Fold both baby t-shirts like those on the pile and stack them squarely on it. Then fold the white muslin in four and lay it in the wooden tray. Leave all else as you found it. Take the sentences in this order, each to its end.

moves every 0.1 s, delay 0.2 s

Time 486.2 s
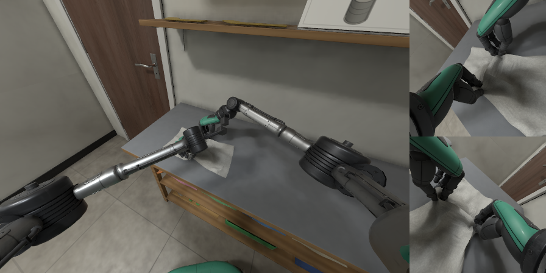C543 R507616369494600495406496535000t514543622i521554626m505554625r488548622l472549609e577565295 L493615342506600507546503411000t517461623i522448626m503451625r487453621l472451609e427575272 E491534

R500496500 L499496499
L500498499
hold
hold
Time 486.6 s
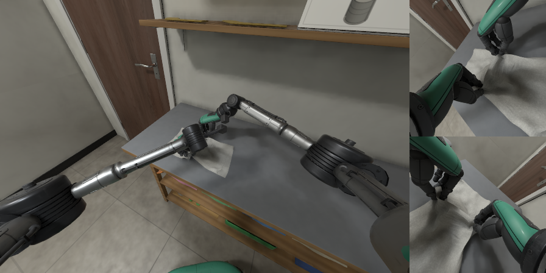C543 R507614369494600495406496535000t514543622i521554626m505554625r488548622l472549609e578564295 L492613341506600507546503411000t517461623i522448626m502451625r487453621l472451609e427575272 E491534

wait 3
L500500499
hold
hold
R500499499 L500498499
R499496499 L500496499
R500493498 L499493499500499500500
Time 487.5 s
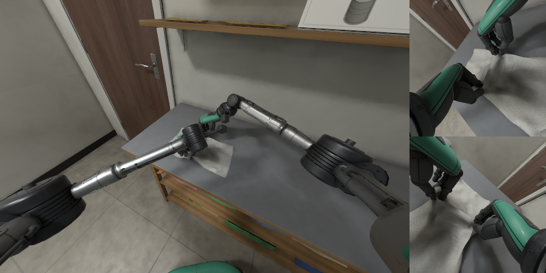C543 R507614369494600495406496535000t514543622i521554626m505554625r488548622l472549609e578564295 L493613341506600507546503411000t517461623i522448626m502452625r487453621l472451609e427575272 E491534

R500491498 L499491498
R499489498 L499489498
R499487497500500499500 L499488498
R499486497 L499487498
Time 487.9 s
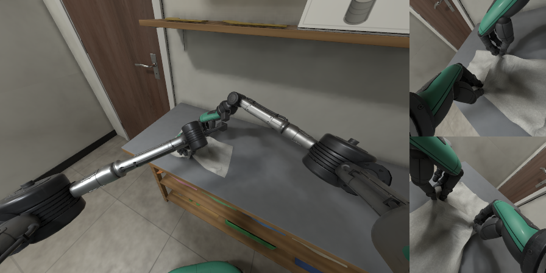C543 R507610368494600495406496535000t514543622i521554626m505554625r488547622l472549609e579563295 L492609340506600507547503412000t517461623i522448626m502452625r487453621l472451609e426574273 E491534

R499486497 L499486498
R499486498 L499486498
R499487497 L499487497e497493503
R499488497499500500500 L499489497
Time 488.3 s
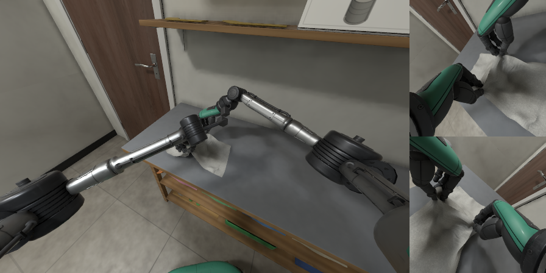C543 R506603367495600495406497535000t514543622i521554626m505554625r488547622l472549609e580561296 L492603340506600507547503412000t517461623i522448626m502452625r487453621l472451609e426572274 E491534

R499490498 L499490499
R499492499 L499493499
R500495499 L500495499
R500497499
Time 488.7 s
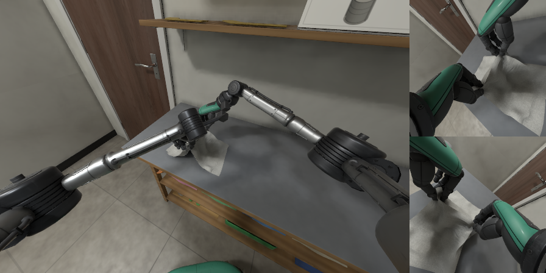C543 R506599366495600494406497535000t514543622i521554626m505554625r488547622l472549609e581560296 L491599339506600507546503412000t517461623i522448626m502452625r487453621l472451609e425570274 E491534

hold
hold
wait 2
R500498499 L500497499
R500495498501500501500 L499495498501500500500
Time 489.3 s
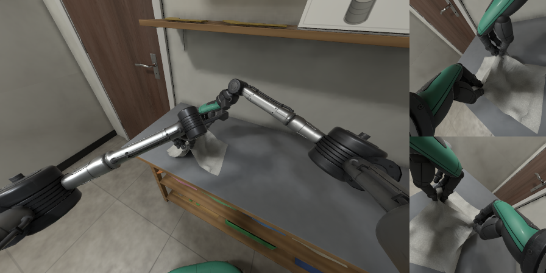C543 R506599366495600494406497535000t514543622i521554626m505554625r488547622l472549609e581559296 L491599339506600507546503412000t517461623i522448626m502452625r487453621l472451609e425570275 E491534

R499492497 L499492497
R499491496500501502500 L498490496502500501500
R498487496501501502500 L498487495502500501500
R498486495501500502500e507494499 L497486495502500501500
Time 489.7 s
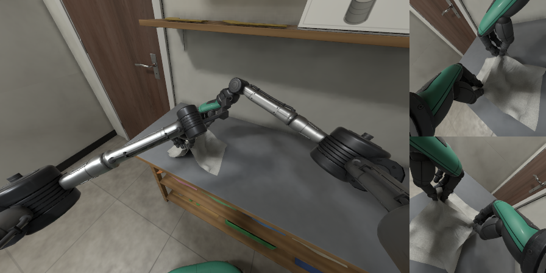C543 R505596365493600495407495536000t514543622i521554626m505554625r488547622l472549609e582559295 L491596338505599509546505412000t517461623i522448626m502452625r487453621l472451609e424569275 E491534

R498484495501500503500 L497485495502500501500
R498484494501500503500 L497485494502500502500
R497484494501500503500 L498485494502500502500
R498484495 L498485495503500501500
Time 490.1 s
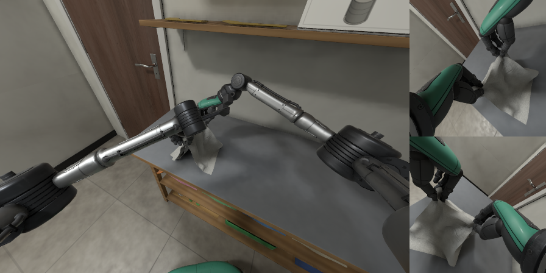C543 R504589363489599497407490536000t514543622i521554626m505554625r488547622l472549609e585557295 L489589335503599512546509412000t517461623i522448626m502452625r487453621l472451609e423568275 E491534

R498485495501500502500 L498485495503500501500
R497485494501501503500 L497484494502500501500
R498485494501501503500 L497484494502500501500
R499485495501500503500 L498485495502500501500e497492502
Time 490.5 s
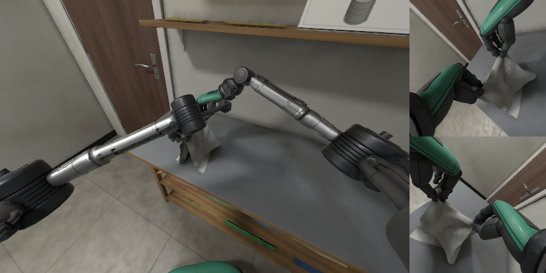C543 R503583361485599498408487536000t514543622i521554626m505554625r488547622l472549609e587556294 L488583334502599516546513412000t517461623i522448626m502452625r487453621l472451609e422566276 E491534

R498486495 L498487495502500502500
R498489496500500502500 L498489496
R498492497 L499493497501500501500
R499495498 L499494498
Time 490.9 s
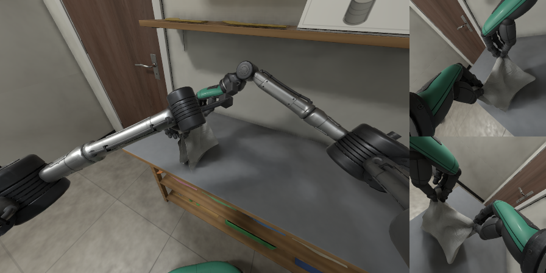C543 R502578359482598499408483536000t514543622i521554626m505554625r488547622l472549609e589556294 L487578332500598518546516413000t517461623i522448626m502452625r487453621l472451609e422563276 E491534

R500496499
R500498500501500500500
hold
hold
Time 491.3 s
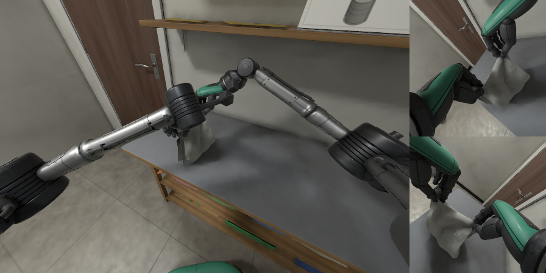C543 R502576359482598500408483536000t514543622i521554626m505554625r488547622l472549609e589555294 L487576331500598519546517413000t517461623i522448626m502452625r487453621l472451609e421563277 E491534

hold
hold
hold
hold
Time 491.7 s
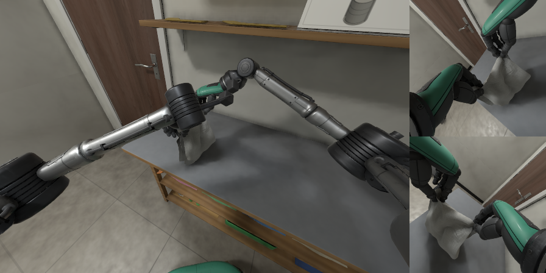C543 R502576359482598500408483536000t514543622i521554626m505554625r488547622l472549609e589555294 L487576331500598519546517413000t517461623i522448626m502452625r487453621l472451609e421563277 E491534

hold
hold
hold
hold
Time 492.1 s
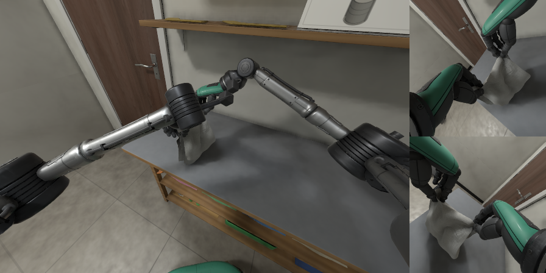C543 R502576359482598500408483536000t514543622i521554626m505554625r488547622l472549609e589555294 L487576331500598519546517413000t517461623i522448626m502452625r487453621l472451609e421563277 E491534

hold
hold
hold
hold
hold
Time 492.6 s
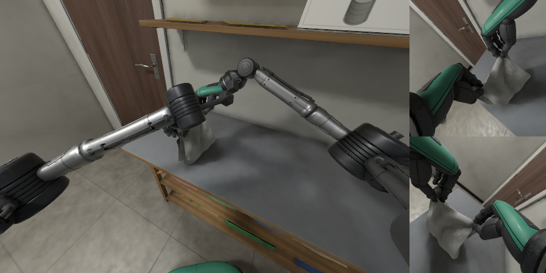C543 R502576359482598500408483536000t514543622i521554626m505554625r488547622l472549609e589555294 L487576331500598519546517413000t517461623i522448626m502452625r487453621l472451609e421563277 E491534

hold
hold
hold
R499499500500501501500 L498499501501501500500
R498498501500503502500 L495498503502502500500
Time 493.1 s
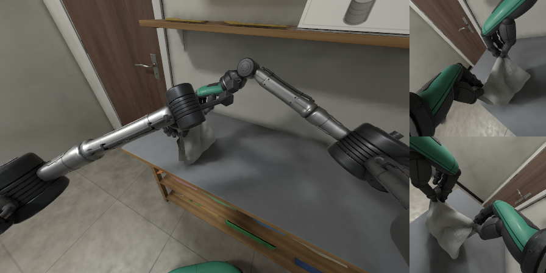C543 R502576359482598500408483536000t514543622i521554626m505554625r488547622l472549609e589555294 L487576331500598519546517413000t517461623i522448626m502452625r487453621l472451609e421563277 E491534

R496497503501504502500 L492497505502503501500
R495497504502505502500 L490496507502504501500
R493497505502506502500 L487496509503505501500
R493496506502507503500 L485496510504506501500
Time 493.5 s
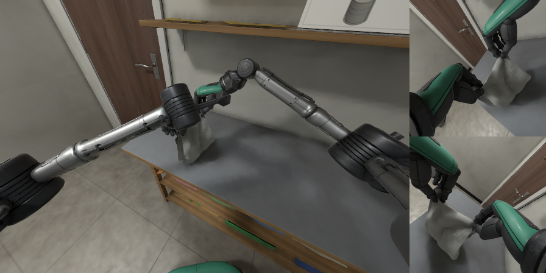C543 R501575360479598502411480540000t514543622i521554626m505554625r488547622l472549609e589556294 L485575333499598521542520412000t517461623i522448626m502452625r487453621l472451609e418562275 E491534

R492495506503508504500 L484496511504507501500
R491495506503508503500 L484495512504507501500
R491496506503508503500 L484496512504506501500
R491496506503508503500 L484496511504506501500
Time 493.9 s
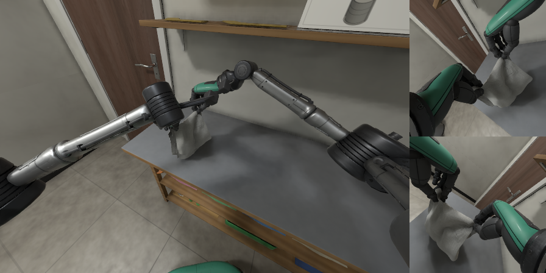C543 R497574363475597508416475549000t514543622i520554626m505554625r488547622l472549609e589556294 L478574338500596526534525409000t517461623i522448626m502452625r487453621l472451609e410561271 E491534

R491497506503508503500 L484496511504506501500
R491496506503508503500e498497502 L484496511504506501500t503467483e484495489
R491497505503508502500 L485497512504506501500e484495489
R491497505503508502500 L485497512504506501500
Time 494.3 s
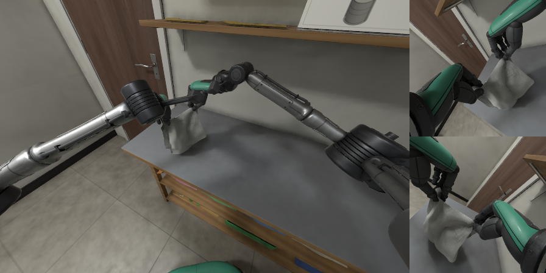C543 R493572366473595515424469557000t514543622i520554626m505554625r488547622l472549609e588556294 L472572343501595532525531408000t517461623i522448626m502452625r487453621l472451609e403560266 E491534

R490497506503508503500 L485497512504506500500
R490497506503508502500 L484497511503506500500
R490498505503508502500 L484498511503506501500
R490497505503509502500 L485497512504506501500
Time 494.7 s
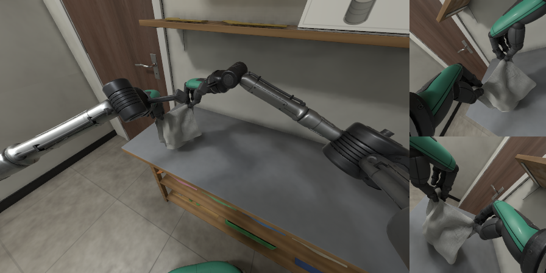C543 R489571369472593522432464564000t514543622i520554626m505554625r488547622l472549609e585556295 L465571349503593537516536408000t517461623i522448626m502452625r487453621l472451609e398559262 E491534

R490498506503509502500 L486498512504507500500
R490497506503508501500 L485498512503507500500
R490498506503508501500 L484498512503506500500
R489498505503509501500 L485497512503506500500
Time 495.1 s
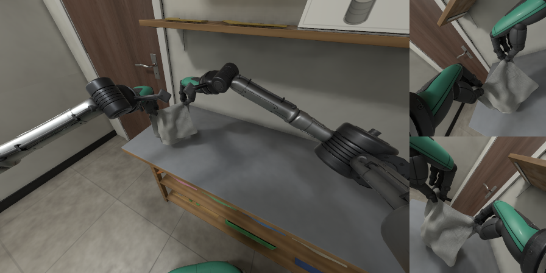C543 R485570372472591530442460571000t514543622i520554626m505554625r488547622l472549609e581557297 L459570354506591541507540409000t517461623i522448626m502452625r487453621l472451609e394558257 E491534

R489499505503509501500 L485498512504506500500
R490498505503508501500 L486498512503506500500
R491498505503507501500e488499503 L488499510502505500500
R493499504502506501500 L490498509502504499500
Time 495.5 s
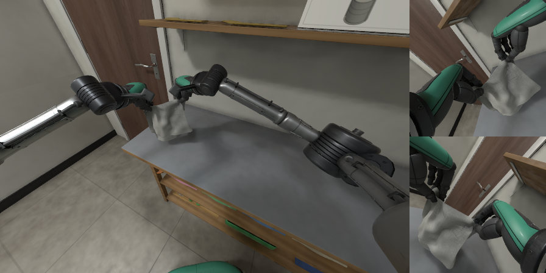C543 R480569374475590537452456576000t514543622i520554626m505554625r488547622l472549609e575559298 L452569360510589544499545411000t517461623i522448626m502452625r487453621l472451609e391557254 E491534

R494499503502505500500 L492499506502503499500
R496500502501504500500 L495500504502502500500
R498499501i499478490 L497499502
R500499500 L499499501500501500500
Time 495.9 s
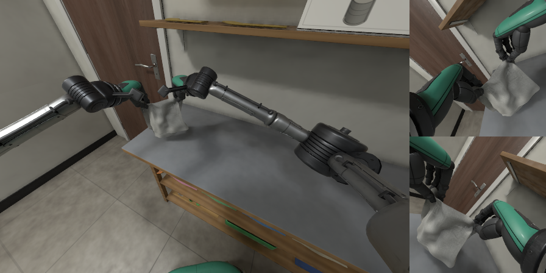C543 R477569376478588541459453578000t514543622i520554626m505554625r488547622l472549609e571559299 L449569364513588546494547412000t517461623i522448626m502452625r487453621l472451609e390557253 E491534

hold
Rm500489495
hold
Rt505529485
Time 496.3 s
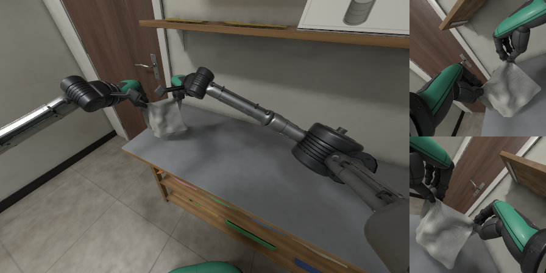C543 R477569376478588542460453579000t514543622i521554626m505554625r488547622l472549609e571559299 L448569364513588546493547412000t517461623i522448626m502452625r487453621l472451609e390557253 E491534

hold
Rm501489494
Rt505529484i498477490
hold
